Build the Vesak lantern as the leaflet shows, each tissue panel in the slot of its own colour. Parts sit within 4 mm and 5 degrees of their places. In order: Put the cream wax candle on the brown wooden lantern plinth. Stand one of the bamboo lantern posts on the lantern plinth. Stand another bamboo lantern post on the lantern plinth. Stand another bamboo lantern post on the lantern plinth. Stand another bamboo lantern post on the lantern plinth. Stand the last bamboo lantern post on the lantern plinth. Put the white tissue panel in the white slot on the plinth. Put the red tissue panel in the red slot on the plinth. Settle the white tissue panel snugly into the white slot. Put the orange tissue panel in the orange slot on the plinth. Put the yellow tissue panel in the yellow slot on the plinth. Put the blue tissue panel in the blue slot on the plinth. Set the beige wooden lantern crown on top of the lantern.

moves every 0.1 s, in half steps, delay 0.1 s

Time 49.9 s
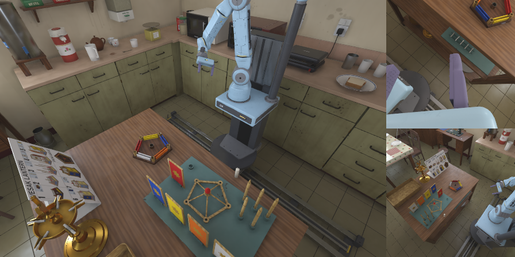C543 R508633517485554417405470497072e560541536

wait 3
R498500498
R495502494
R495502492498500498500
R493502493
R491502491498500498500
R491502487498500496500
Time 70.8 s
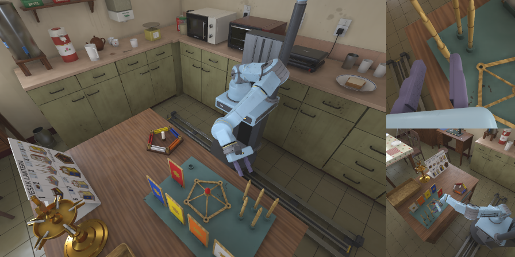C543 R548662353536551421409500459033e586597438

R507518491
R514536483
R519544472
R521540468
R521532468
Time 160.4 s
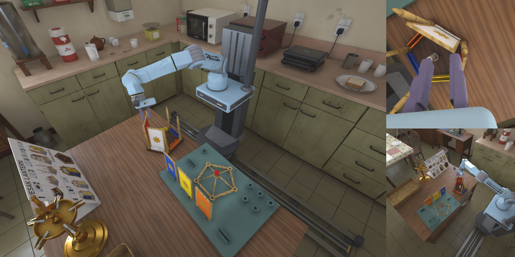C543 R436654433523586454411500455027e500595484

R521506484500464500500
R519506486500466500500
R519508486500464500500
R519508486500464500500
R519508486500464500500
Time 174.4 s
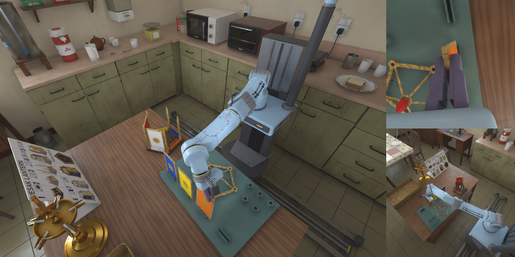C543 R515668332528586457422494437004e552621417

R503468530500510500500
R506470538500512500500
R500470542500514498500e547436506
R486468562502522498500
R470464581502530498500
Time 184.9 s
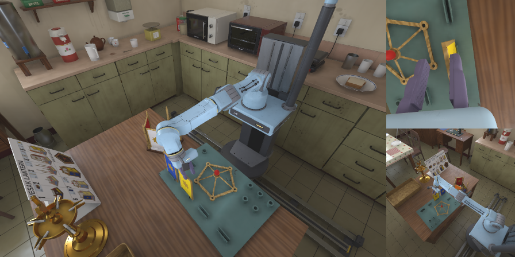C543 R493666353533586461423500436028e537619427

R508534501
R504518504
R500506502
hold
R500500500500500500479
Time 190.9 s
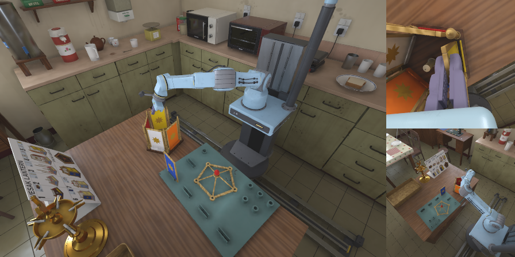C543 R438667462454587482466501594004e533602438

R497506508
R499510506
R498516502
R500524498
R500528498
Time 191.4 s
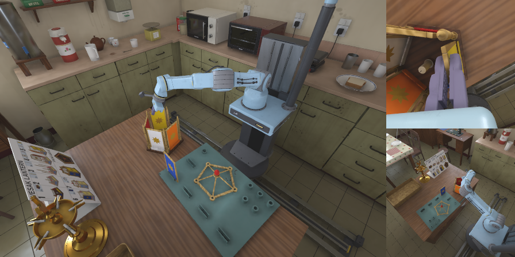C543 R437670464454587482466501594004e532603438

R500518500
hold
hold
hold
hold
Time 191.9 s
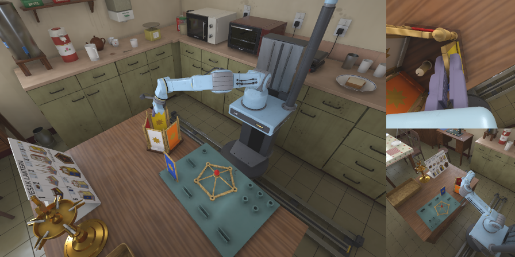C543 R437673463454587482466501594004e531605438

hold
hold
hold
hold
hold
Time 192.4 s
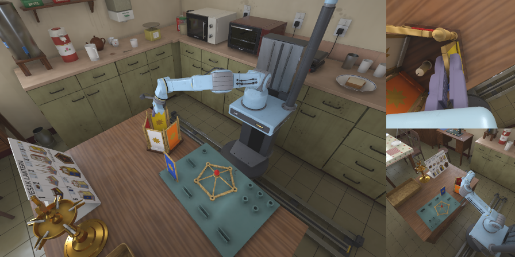C543 R437673463453587482466501594004e531605438

hold
hold
hold
hold
hold
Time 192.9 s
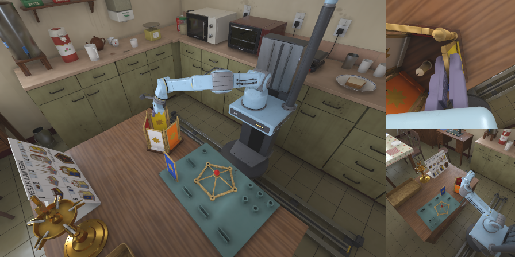C543 R437673463453587482466501594004e531605438

hold
hold
hold
R498502502500500500503
hold
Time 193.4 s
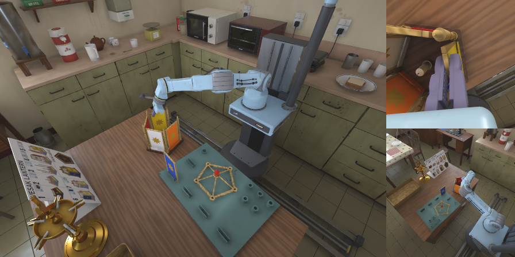C543 R437673464453587482466501594004e531605438

R498502500500500500516
hold
hold
hold
hold
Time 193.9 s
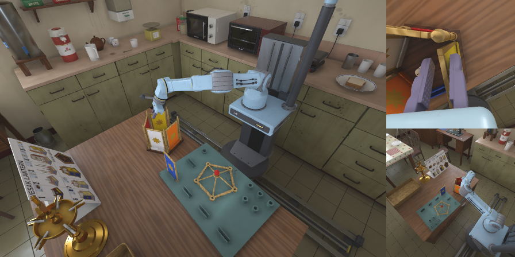C543 R437673464453587482466501594021e531605438

R498500504
R497496508
R499482506
R500466502
R500448500
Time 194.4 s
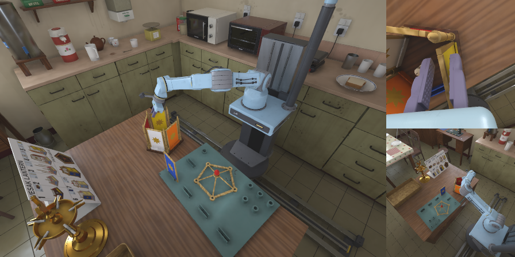C543 R436670465453587482466501594021e530604439

R500438498500498500500
R502440476500486500500e513470507
R503454451500472500500
R506472437500466500500
R510484437500464500507
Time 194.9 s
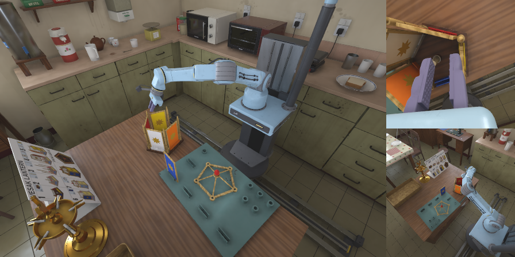C543 R437656458456587476453501588021e534596441

R512494437500462500500
R512496435500462500500
R514496438500464500500
R518498438500462500500
R520500438500462498500
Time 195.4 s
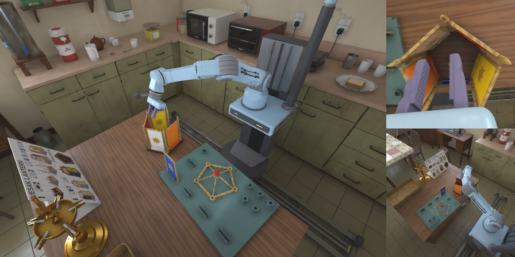C543 R440654442466586463428501569028e535592443

R520500438500462498500
R522502440500462500500e500504498
R524502439498462500500
R526504439500464500500
R527504441500464500500
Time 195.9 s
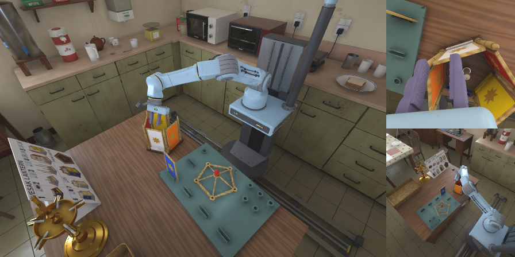C543 R447654423483586452407501536028e535591443

R529504441500462500500
R527504443500462500500
R529506443500464498500
R531508443500464498500
R531508443500462500500
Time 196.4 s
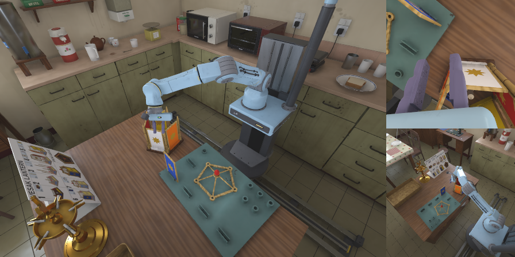C543 R455656407500586450400501501028e534593443

R531506443498462500500
R531506445498462500500
R531508445500462500500
R531508445500464500500
R531508445500464500500
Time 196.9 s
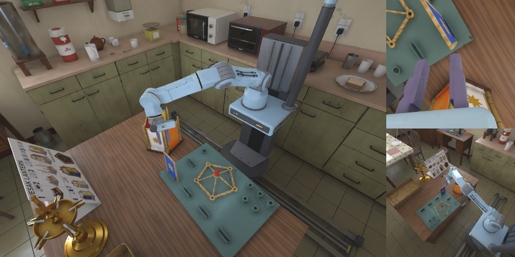C543 R463658392518586452406500466028e531599441

R531506447500464498500
R529506449500466498500
R524506458500472500500
R517504470500480500500
R509502485500490500500
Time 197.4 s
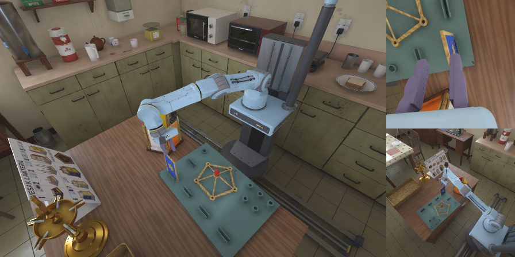C543 R471659379531586460421500439028e526612440

hold
hold
hold
R506516495498498500500
R511532491
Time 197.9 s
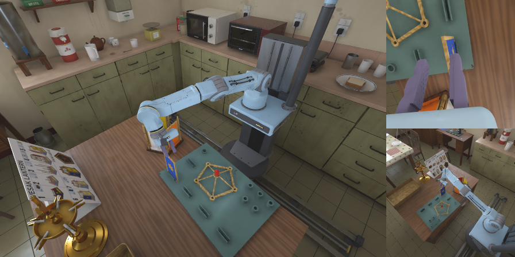C543 R472659378532586460422500437028e525615440

R513542489
R510546495
R508542499e512508483
R504534504
R502520504
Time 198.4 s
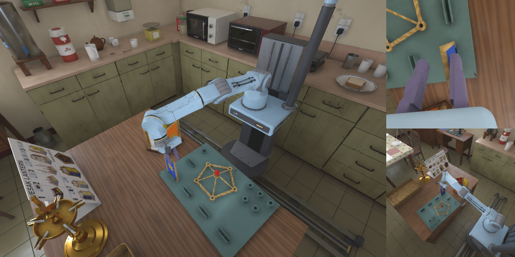C543 R474671376533586460423500436028e528616436

hold
hold
R500500500500500500478
hold
hold
hold
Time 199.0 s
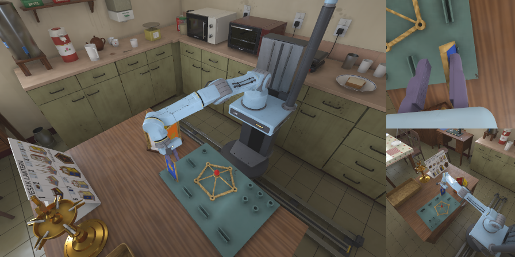C543 R475672376533586460423500437022e529616435

hold
hold
hold
R500500500500500500497
hold
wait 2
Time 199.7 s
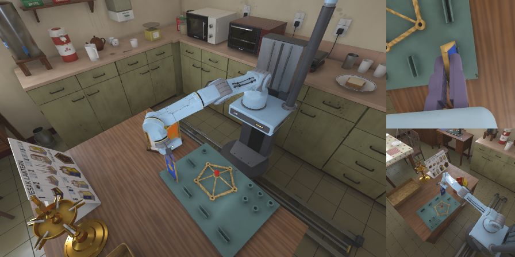C543 R475672376533586460423500437005e529616435

hold
R500490500
R500478498
R500466500
R500456502
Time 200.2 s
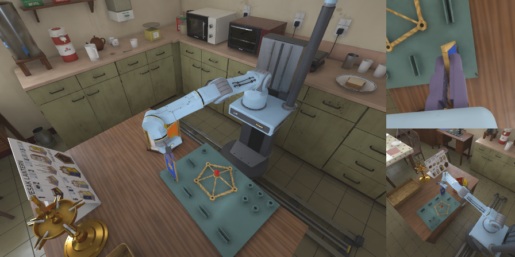C543 R475669376533586460423500436004e529615436

R507436515
R513420531
R521414548
R522420560
R519422571
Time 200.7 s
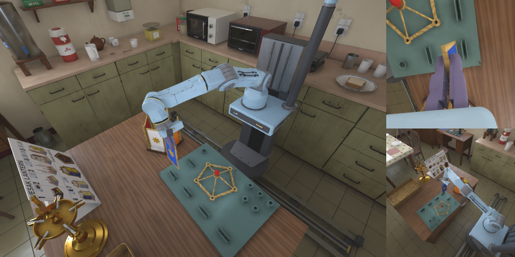C543 R478650384532586460423500437004e534600438

R515428575
R510432581502502500500
R508436588e524438540
R505442590
R501446592
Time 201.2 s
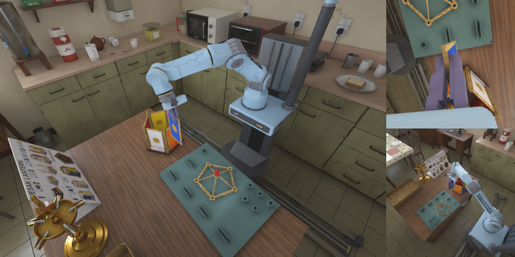C543 R481633404532586460422499437004e542579448

R497450595
R493454597
R491460597
R488468602500502500500
R481484600
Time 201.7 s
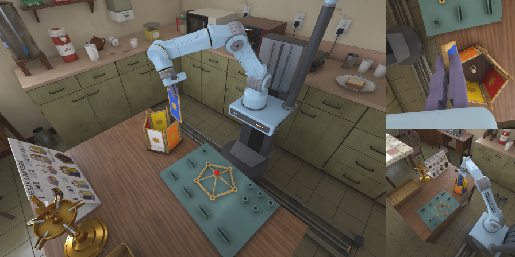C543 R480619432531586460422499437004e544566462

R473504595
R469534579
R472560561
R483578532e471526491
R495590509e478530476
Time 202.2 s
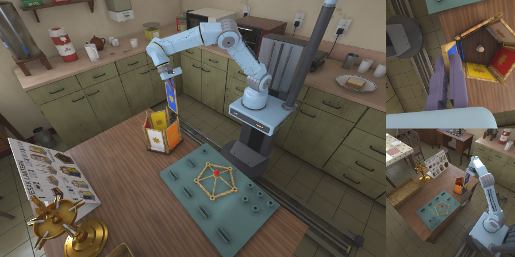C543 R473627454531586459422499438004e538566472

R500596498e479530474
R500594500e478532476
R500594502
R500592500
R500576500
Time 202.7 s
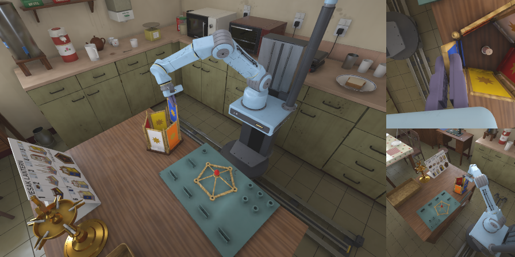C543 R473653454531586459422499438004e532575466

R500554500
R500528500
hold
hold
hold
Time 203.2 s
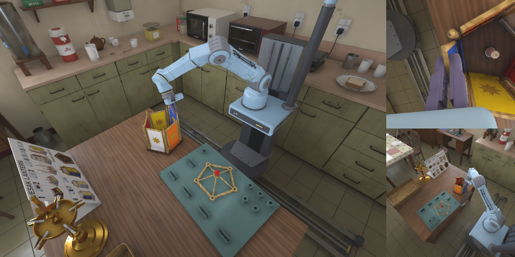C543 R473663454531586459421499438004e528580464

hold
hold
R500514500
R500526500500502498500
R498520498
R494508497
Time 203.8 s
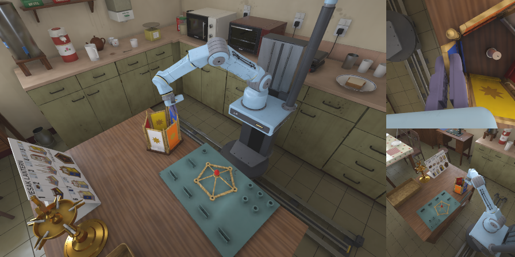C543 R473666454531586459421500439004e527582463

R491504495
R491504493
R496510496
R500518500
R500524500
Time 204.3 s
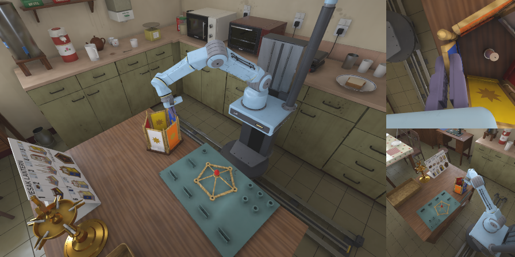C543 R471668453531586459421500439004e525584463

R502526500
R502518500
hold
hold
hold
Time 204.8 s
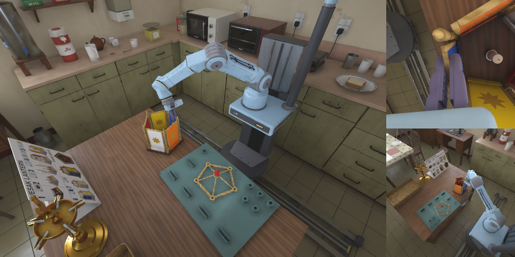C543 R471672453531586459421500439004e524586462

hold
hold
hold
hold
hold
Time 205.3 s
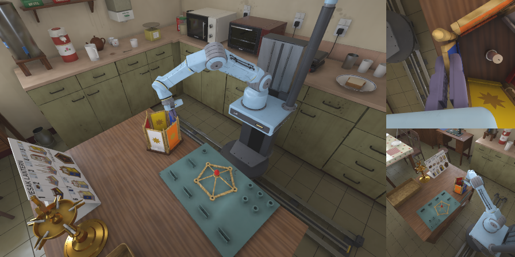C543 R471672453531586459421500439004e524586462

hold
hold
hold
hold
hold
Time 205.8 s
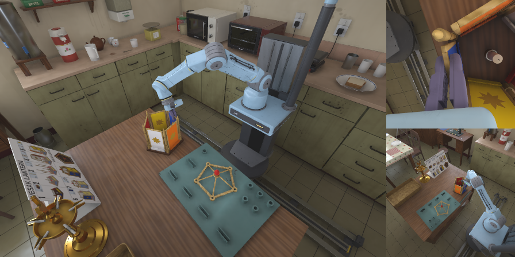C543 R471672453531586459421500439004e524586462

hold
hold
R498502500
R498502500500500500503
hold
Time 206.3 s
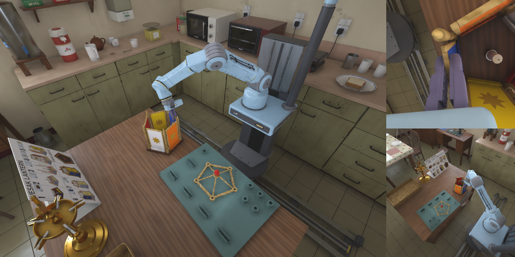C543 R471672453531586459421500439004e524586462

R500502500500500500514
R500500498
hold
hold
hold
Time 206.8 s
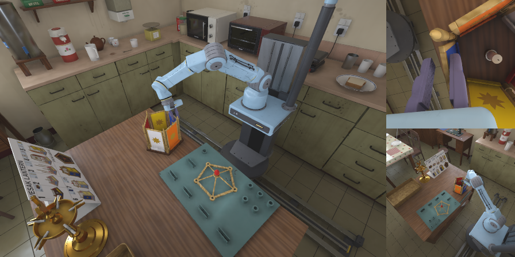C543 R471672452531586459421500439021e524587462

R496500498
R493496495
R495484494
R500466498
R500448500e516476502
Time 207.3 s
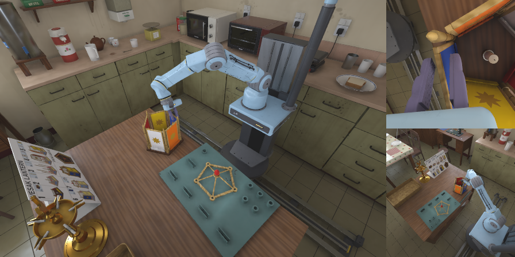C543 R470670451531586459421500439021e524586462

R504436500
R528434497498510500500
R554442493496520498525
R567472484494526499500
R566510474494530499500
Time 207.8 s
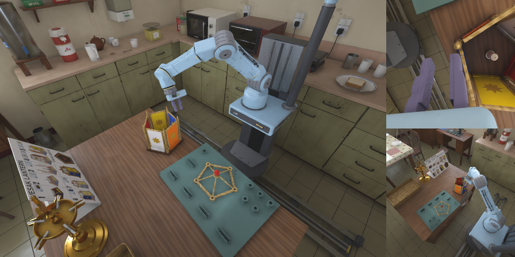C543 R478654450527585454415499447024e534575463

R561536466494532497500
R555550461492532497500e534500461
R550558457492532497500
R550562455494532499500
R548566455494534499500
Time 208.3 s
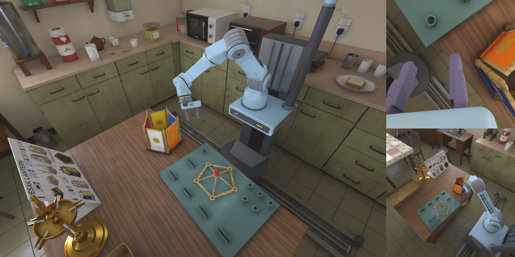C543 R494666440514580442403499475046e545571454

R546568453494534497500
R544566454492532497500
R540564458492528499500e521540444
R531552467496524500500
R522536476496516500500
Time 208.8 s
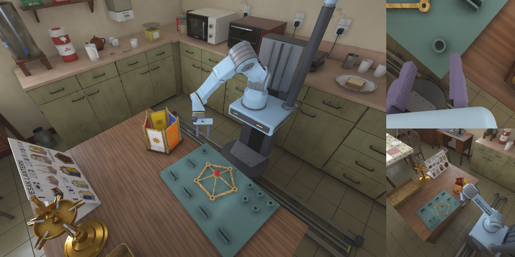C543 R506684428497577436400500505046e551579440

R511518489498508498500
hold
R500498500500500500500
hold
R500502500
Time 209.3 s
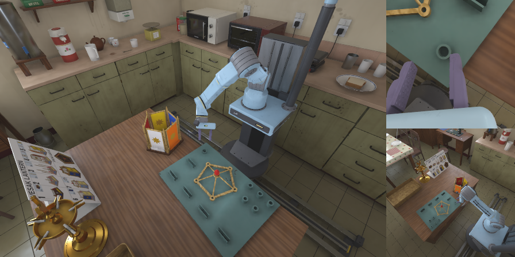C543 R508687426494576435401501510046e553583436

R499518494
R499536486
R498550480
R498558480
R500554484
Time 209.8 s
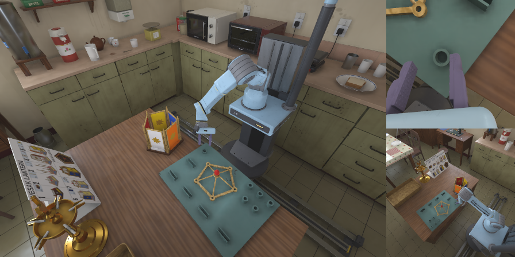C543 R507696423494576435401501510046e551589432

R503544490
R508532495
R510526499
R508514499
hold
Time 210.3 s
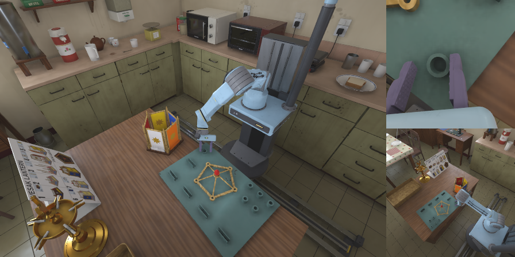C543 R509706421494576435401501511046e549599428

hold
R502502500500500500460
R502502500500500500460
R502500500500500500460
R502500500500500500466
hold
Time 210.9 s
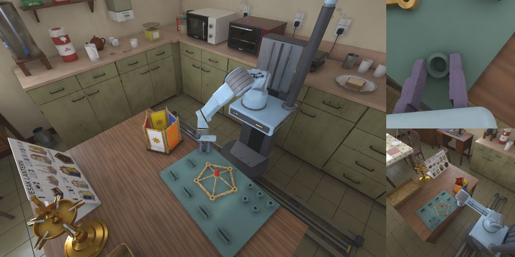C543 R509706421493576435401500511031e549599427

hold
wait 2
R497500492
R493500485
R488500479
R486500479
